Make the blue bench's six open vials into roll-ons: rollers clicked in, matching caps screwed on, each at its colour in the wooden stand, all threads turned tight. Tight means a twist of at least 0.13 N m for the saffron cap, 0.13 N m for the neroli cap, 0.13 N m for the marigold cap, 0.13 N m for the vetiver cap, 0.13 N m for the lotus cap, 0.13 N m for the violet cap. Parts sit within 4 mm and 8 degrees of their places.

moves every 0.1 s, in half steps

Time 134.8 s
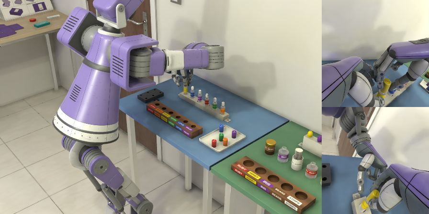C531 R520745718500600500513500599014t515533624i524562625m506562625r490540563e542671627 L518749724525553419404500471035t515478625i524428626m506429625r490459566e416702733

Rr500500497
Li500503500
Rr500500497
Li499503499
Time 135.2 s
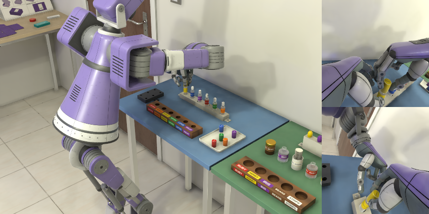C531 R520745718500600500513500599013t515533624i524561625m507562625r490540560e542671627 L518749724525553419404500471034t515478625i524428626m506429625r490459566e416702733

Rr500501497
hold
hold
Rr500501499 Lt500498500i500501500
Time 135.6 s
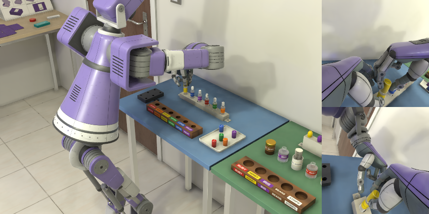C531 R520745718500600500513500599013t515533624i524561625m507562625r490541557e542671627 L518749724525553419404500471034t515478625i524429625m506429625r490459566e416702733

Lt500490498i499505499m500504499r500500499
Lt500497500i500501500m500502500r500501500
Rr499501499 Lt500493498i500505499m500503499r500500499
Lt501484496i499510498m500507498r500500497
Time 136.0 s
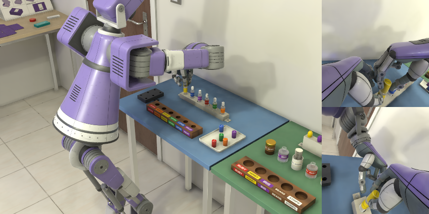C531 R520745718500600500513500599013t515533624i524561625m507561625r490542556e542671627 L518749724525553419404500471025t515471623i524430625m506432624r490460565e416702733

Lt500497500i500503500m500501500r500499500
Lt501492498i500506498m500504499r500500499
L500498500500502500500t499512503i501499501m500496502r500500502
R501502496 Li501499500
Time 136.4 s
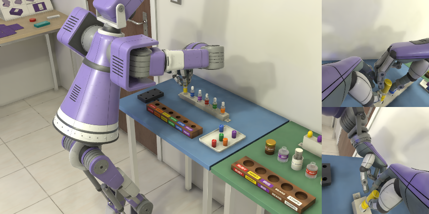C531 R520745718500600500513500599013t515533624i524561625m507561624r489543556e542671627 L517749724524553419404500471020t515468623i523431625m506434624r490460565e417702733

R502502491t501511497m499497499
R502502488
R500500487 Li500501500
R500500490
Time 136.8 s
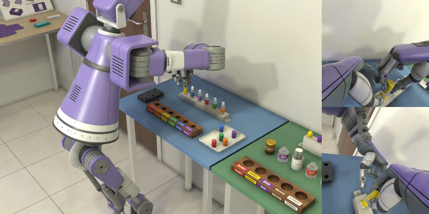C531 R520745715500600500513500599013t515533624i524561625m506561624r489543556e543671625 L518749724524553419404500471028t515475625i524431625m506432625r490460566e417702733

Rt500507498i499496499m500498499
hold
Rm500498500
hold
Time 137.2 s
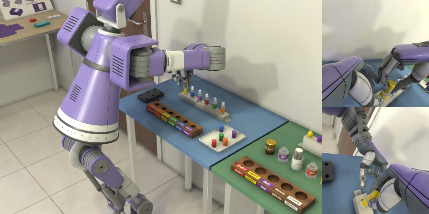C531 R520745715500600500513500599014t515533624i524561625m506562625r489543556e543672625 L518749724524553419404500471028t515475625i524432625m506432625r490460566e417702733

L501504496
L503510487
L505514478
L508518471
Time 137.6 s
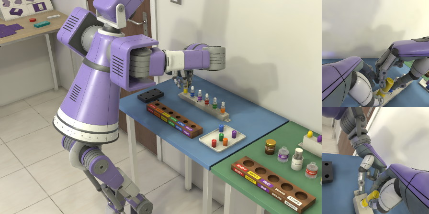C531 R520745715500600500513500599014t515533624i524561625m506562625r489543556e543671625 L518751721524553419404500471028t515475625i524432625m506432625r490460566e417703732

L510518472500498500500
Rt500508498m500497499 L507516475
L504510485
hold
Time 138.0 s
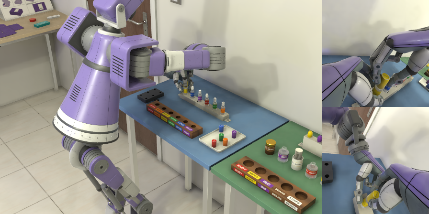C531 R520745715500600500513500599014t515533624i524561625m506561625r489543556e543671625 L520754717525553419404500471028t515475625i524432625m506432625r490460566e417705731

L500502500
hold
hold
Lt500494500i500505500m500505500
hold
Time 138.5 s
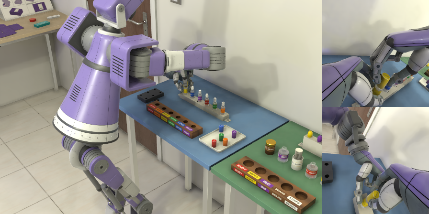C531 R520745715500600500513500599014t515533624i524561625m506561625r489543556e543671625 L520754717525553419404500471026t515474625i524433625m506433625r490460566e417705731

Lt500494500i500505500m500505500
Lt500495500i500505500m500505500
Lt500500499i500505500m500505500
Li500506500m500503500
